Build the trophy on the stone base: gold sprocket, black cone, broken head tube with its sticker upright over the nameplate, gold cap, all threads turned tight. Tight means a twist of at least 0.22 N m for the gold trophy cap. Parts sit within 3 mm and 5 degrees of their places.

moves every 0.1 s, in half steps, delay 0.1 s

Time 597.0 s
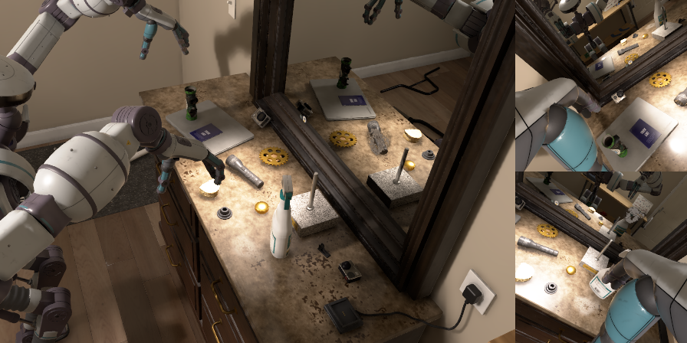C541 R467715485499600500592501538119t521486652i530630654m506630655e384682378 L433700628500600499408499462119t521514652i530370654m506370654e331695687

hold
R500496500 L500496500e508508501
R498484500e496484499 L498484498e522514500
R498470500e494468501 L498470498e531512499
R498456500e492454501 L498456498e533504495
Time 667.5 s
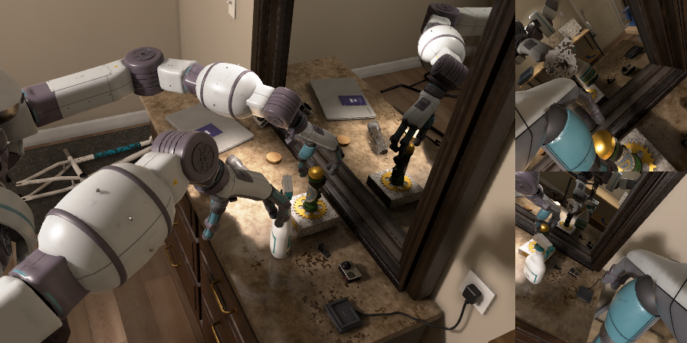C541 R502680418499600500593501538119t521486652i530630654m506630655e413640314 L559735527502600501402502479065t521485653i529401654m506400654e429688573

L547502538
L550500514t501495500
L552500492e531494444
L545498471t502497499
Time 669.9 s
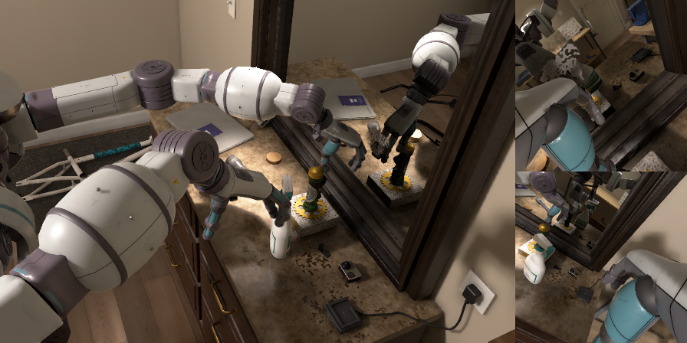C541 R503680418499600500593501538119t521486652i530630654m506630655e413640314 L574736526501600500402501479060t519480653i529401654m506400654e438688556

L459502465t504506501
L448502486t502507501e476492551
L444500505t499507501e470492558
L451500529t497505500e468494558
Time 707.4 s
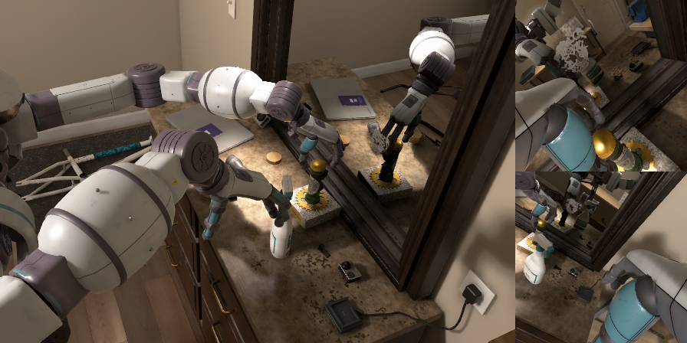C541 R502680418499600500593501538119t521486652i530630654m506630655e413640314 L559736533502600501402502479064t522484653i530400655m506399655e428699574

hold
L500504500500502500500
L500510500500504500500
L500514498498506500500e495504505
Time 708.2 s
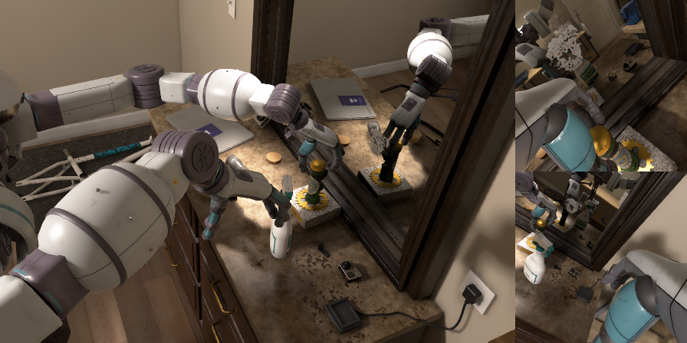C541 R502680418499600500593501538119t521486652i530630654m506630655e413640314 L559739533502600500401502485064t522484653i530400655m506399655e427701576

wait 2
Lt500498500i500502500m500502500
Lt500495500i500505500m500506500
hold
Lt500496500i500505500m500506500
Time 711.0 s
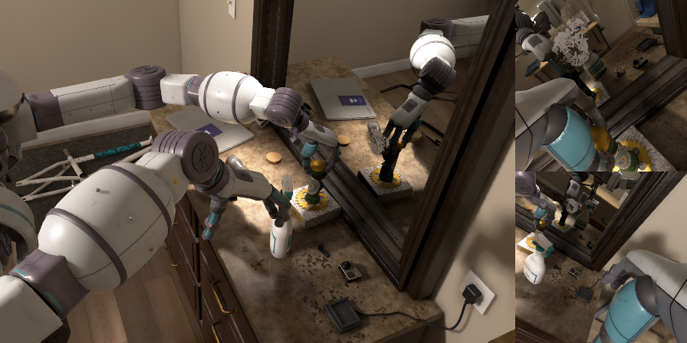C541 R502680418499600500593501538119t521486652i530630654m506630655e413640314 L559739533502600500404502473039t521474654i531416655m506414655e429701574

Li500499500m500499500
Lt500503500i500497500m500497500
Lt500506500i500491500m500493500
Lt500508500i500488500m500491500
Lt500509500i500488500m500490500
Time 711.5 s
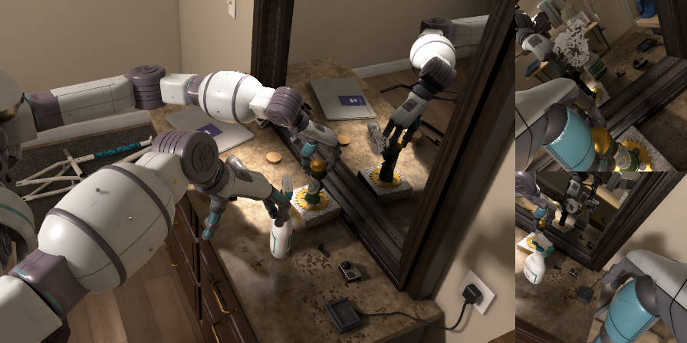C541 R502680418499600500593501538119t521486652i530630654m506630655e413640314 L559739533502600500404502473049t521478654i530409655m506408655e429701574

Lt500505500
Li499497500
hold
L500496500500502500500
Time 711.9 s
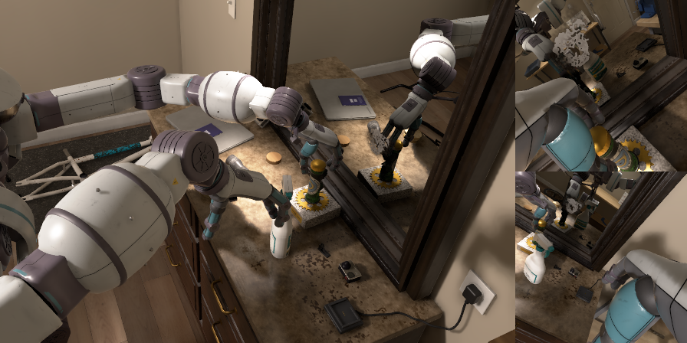C541 R502680418499600500593501538119t521486652i530630654m506630655e413640314 L559739533502600500404502473064t521485654i530400655m506400655e429701574

L500490500500504500500
L500484500500506500500
L498482500500508500500
L498484500500508500500
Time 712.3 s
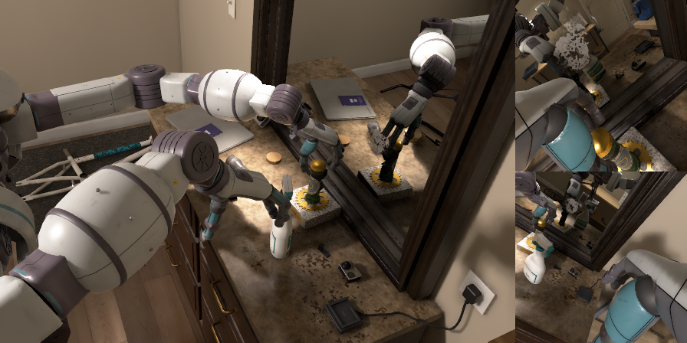C541 R502680418499600500593501538119t521486652i530630654m506630655e413640314 L559737533502600500403502477064t521485654i529400655m506400655e428700574

L500488500500506500500
hold
L500498500
hold
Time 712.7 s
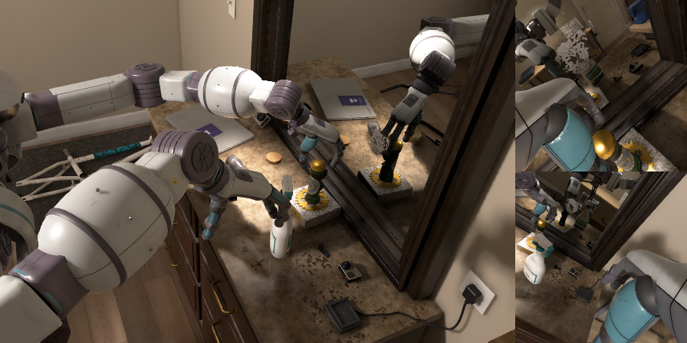C541 R502680418499600500593501538119t521486652i530630654m506630655e413640314 L559735533502600500402502479064t521485654i529400655m506400655e428699575

hold
L499504504500458500500t500497500i500502500m500503500
L499510508500414498500t500494500i500505500m500506500
L498508502500390498500
L498502498502386498500t500496500i500505500m500506500
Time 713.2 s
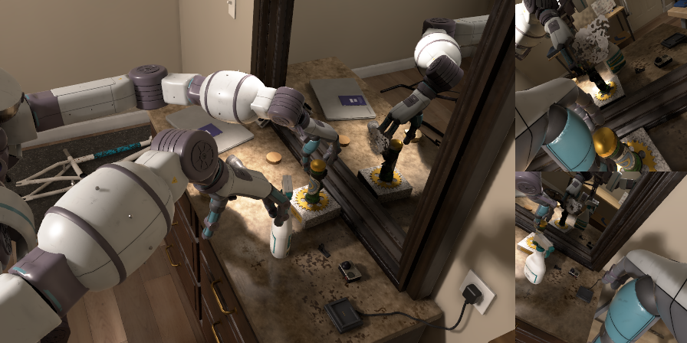C541 R502680418499600500593501538119t521486652i530630654m506630655e413640314 L558737534502600500423502436055t521480654i529404655m506405655e433698567

L501498496502392498500t500496500i500506500m500506500e558478376
L501500496502398500500t500496500i500506500m500506500
L498498500504422501500t500496500i500506500m500506500e541472381
L496500497504460501500t500495500i500506500m500506500
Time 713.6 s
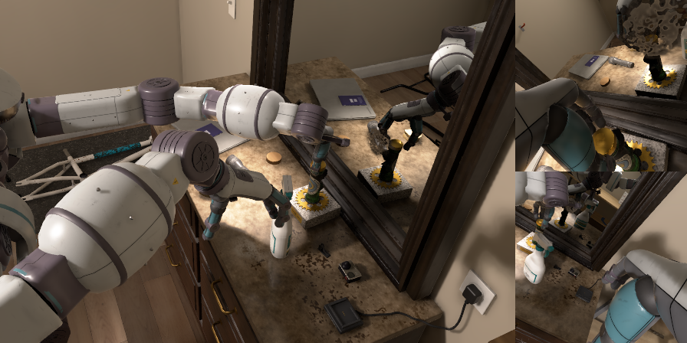C541 R503680418499600500593501538119t521486652i530630654m506630655e413639314 L558737533501600501482501402044t521476654i530410655m506412655e444694542

Lt500495500i500501500m500506500
Lt500495499m500506499
Lt500498499i500504499m500502499
Lt500494499i500507499
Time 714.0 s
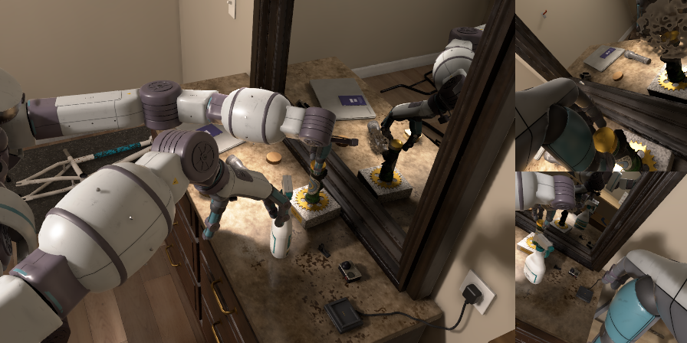C541 R502680418499600500593501538119t521486652i530630654m506630655e413640314 L558737534501600502487502401039t522473653i530411655m505417655e444694540

hold
Lm500502499
L500498500500518502500
L500500500500548502500t500494499
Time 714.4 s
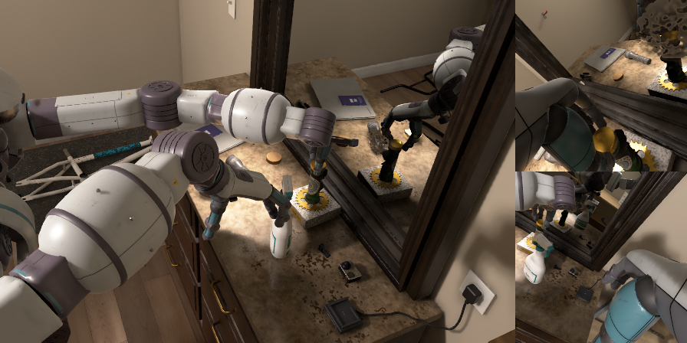C541 R502680418499600500593501538119t521486652i530630654m506630655e413640314 L558737534501600502483502402038t522472653i530412655m505416655e444694542

L500500500500572500500e463508607
L500500502500582500500t500493499i500506499
L500500502500582502500i500507498m501503499
L502502500498582502500t500492498
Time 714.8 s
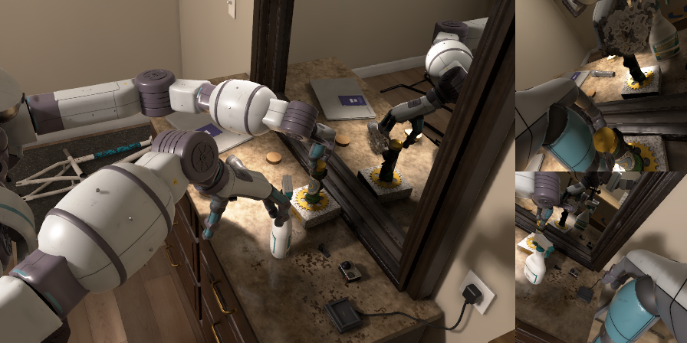C541 R502680418499600501593500538119t521486652i530630654m506630655e413640313 L558736534501600503434503425038t521472653i530412655m506416655e436696562

L502500500498582502500e457514576
L502500500498582502500
L500500500498582502500t501492499
L500500500496582499500e473522540
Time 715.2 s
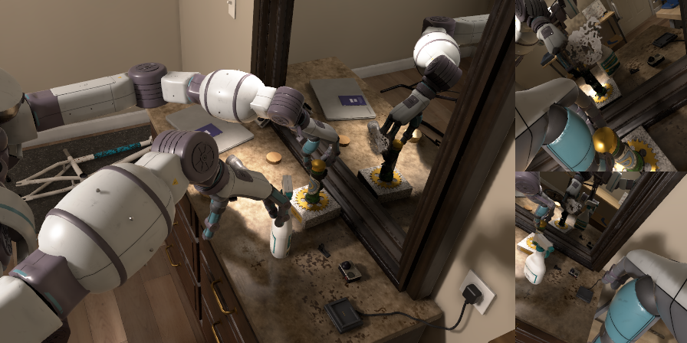C541 R502680418499600501593501538119t521486652i530630654m506630655e413640313 L558736534502600502404502474037t521472653i530413654m506416654e429699574

L500500500496566499500
L500498498496534499500
L500500498
hold
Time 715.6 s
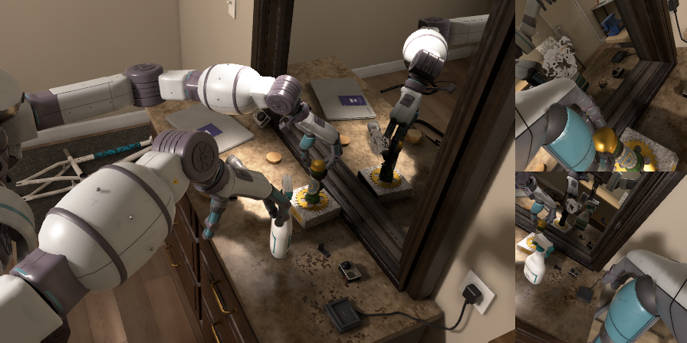C541 R502680418499600500593501538119t521486652i530630654m506630655e413640314 L559736534503600500400503503037t522472653i530412654m506417654e426701577

hold
L500502498500514500500t500485497i500511498m500504499
L500506500500528500500t501476494i500516496m500507497
L500506500500534502500t502474493i500518496m500508497
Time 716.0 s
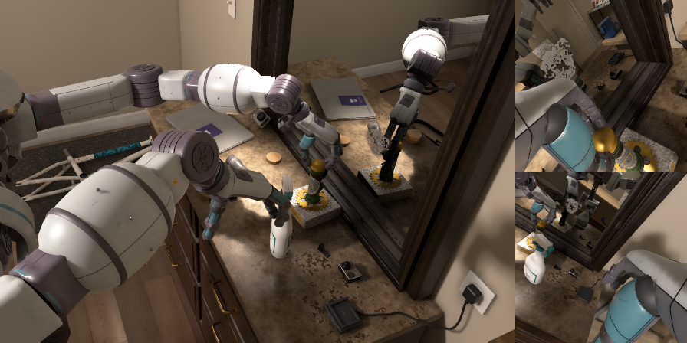C541 R502680418499600500593501538119t521486652i530630654m506630655e413640314 L559736534503600500401503512036t522472653i530413654m506417654e426702577

L500504500500532502500t502474493
L500504498500520502500i500519495
Lt501475493
L500504498
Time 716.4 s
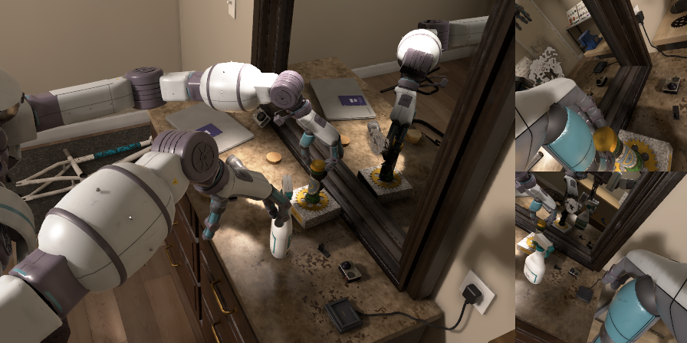C541 R502680418499600500593501538119t521486652i530630654m506630655e413640314 L559736534502600499404503526035t523471653i530413654m505418654e427703576

hold
L500504498500502500500t500473493i500520495m501508498
L500506498500510500500t500472492
L500506500500520502500t500471492i499521495
L500506498500526502500
L500506498500524502500
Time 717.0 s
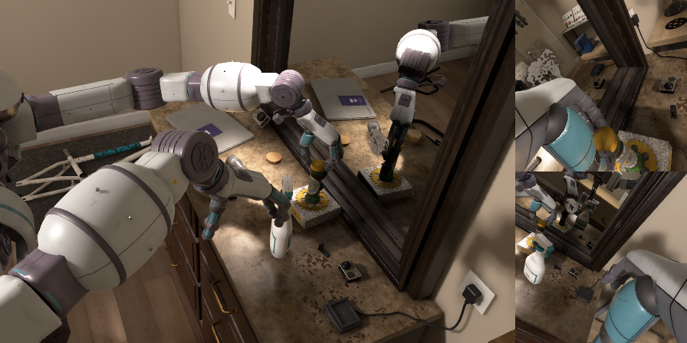C541 R502680418499600500593501538119t521486652i530630654m506630655e413640314 L559736535503600499406503535035t525471653i529412655m506418654e427704575

L500506498500516502500e505498493
hold
Lt496471492i501522494
hold
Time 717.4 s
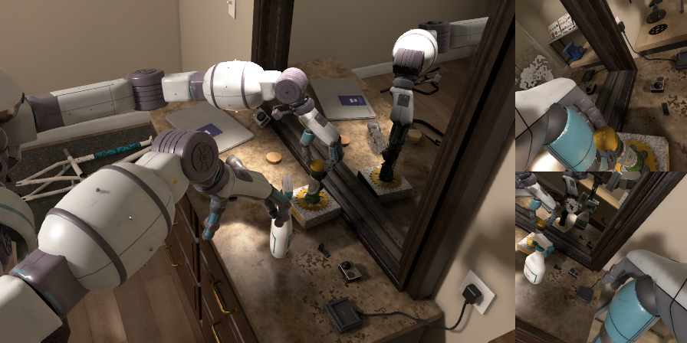C541 R502680418499600500593501538119t521486652i530630654m506630655e413640314 L559736535503600498409503542035t526471653i529412655m506419654e428703575

Lt496478494i501517496m500505498
L499504496t498493498i500506499m500502499
Lt500501500i499500500m500499500
L498502498i499499500
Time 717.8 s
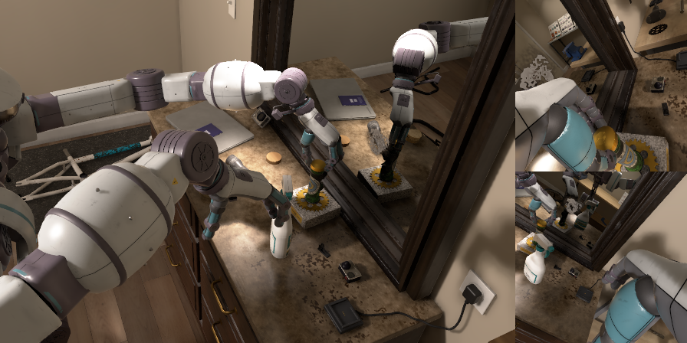C541 R502680418499600500593501538119t521486652i530630654m506630655e413640314 L559736535502600498409503542037t525472653i529412655m505418654e428703575

Lt501500500i500499500m500499500
Lt501500500i500499500
L500500498t501502500i500497500m500497500
L500490498t499506500i501494500m501491500
L498478500t497510500i501492500m501486500
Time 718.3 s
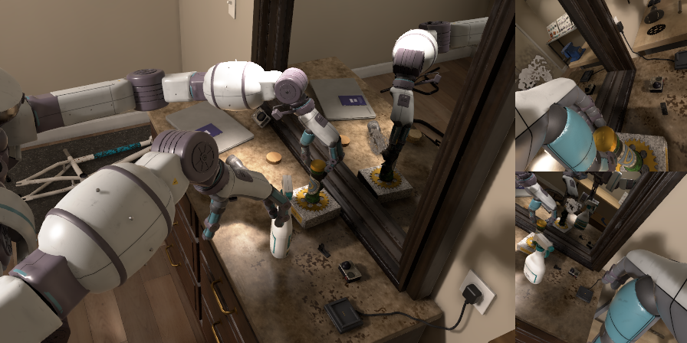C541 R502680418499600500593501538119t521486652i530630654m506630655e413640314 L559737534502600498410502543042t526474653i528408655m505415654e428703574

L492458501500494500500t497509500i501492500m500487500
L480446501500488500500t497505500i501496500m500493500
L460438500500474498500t498501500i501499500
L441444501500462500500e459466556
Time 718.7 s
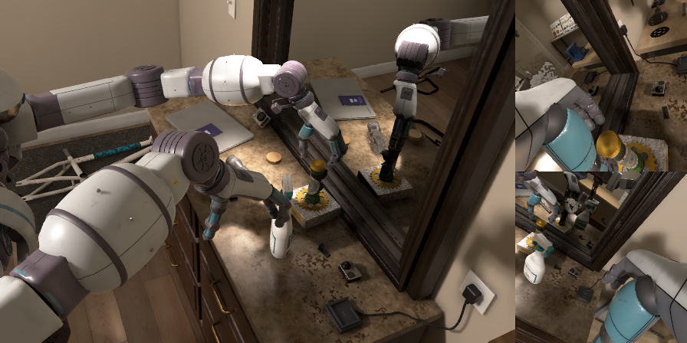C541 R503680418499600500593501538119t521486652i530630654m506630655e413640314 L556727534502600498407503538063t522484653i530400655m506401654e425699579

L431446501500456500500
L433452499500458500500
L448468498500466500500
L468480499500478502500
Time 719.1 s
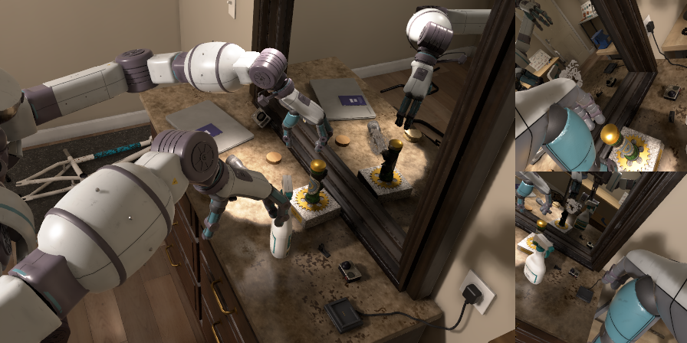C541 R502680418499600501593501538119t521486652i530630654m506630655e413640313 L543716534504600500400504508062t522483653i530400655m506401654e417693589

L486494500500490502500
hold
L500500500500500502500
hold
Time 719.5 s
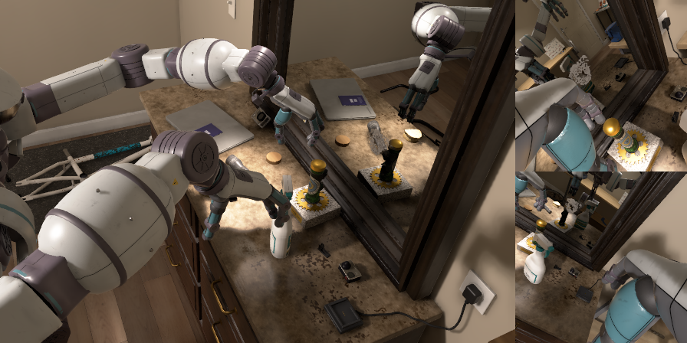C541 R502680418499600500593501538119t521486652i530630654m506630655e413640314 L540715534503600500400503501062t522483653i530400655m506401654e416692590

hold
hold
hold
hold
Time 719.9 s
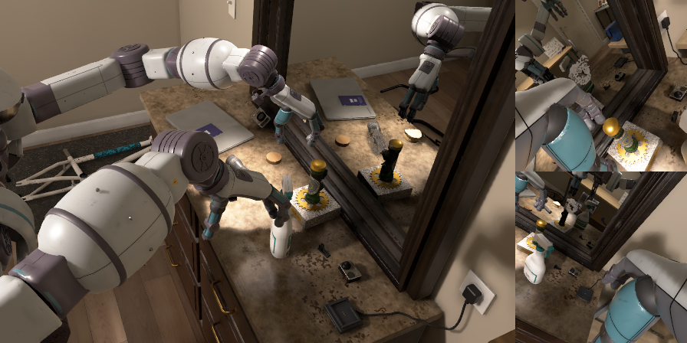C541 R502680418499600500593501538119t521486652i530630654m506630655e413640314 L540715534502600500400502501062t522483653i530400655m506401654e416692589

hold
hold
hold
hold
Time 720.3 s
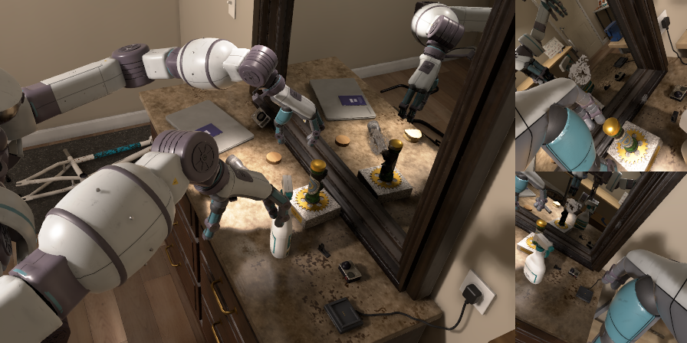C541 R502680418499600500593501538119t521486652i530630654m506630655e413640314 L540715534502600500400502501062t522483653i530400655m506401654e416692589

hold
hold
hold
hold
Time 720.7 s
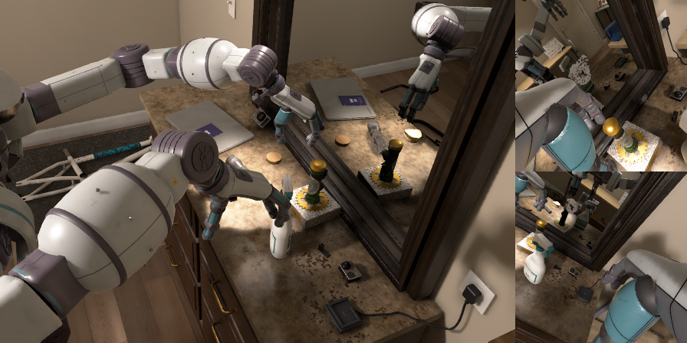C541 R502680418499600500593501538119t521486652i530630654m506630655e413640314 L540715534502600500400502501062t522483653i530400655m506401654e416692589

done
